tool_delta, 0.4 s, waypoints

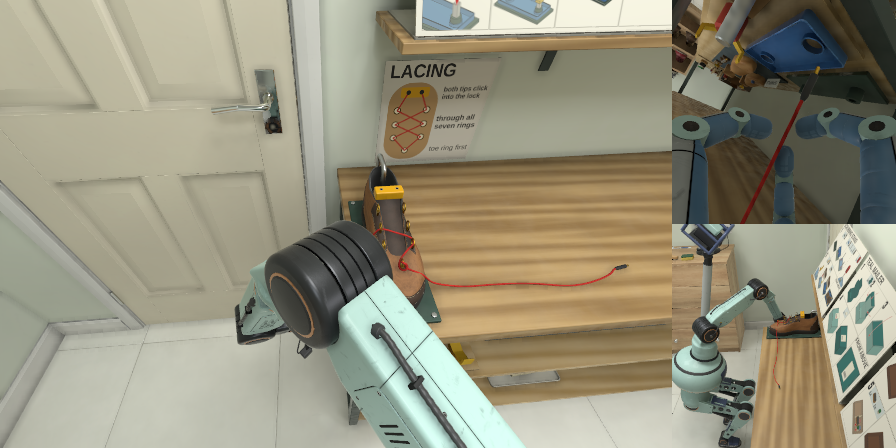R 37 682 364, 79 50 36, -42 1 91, 24, tips 0 -20 133, 17 10 133, -17 10 133. Base. Head -5 46. Camera 1305, 0 72 70, 100 0 0

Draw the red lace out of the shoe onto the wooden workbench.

R499499499500500500484t500508500i491495500m508496500 B501500500 E499500
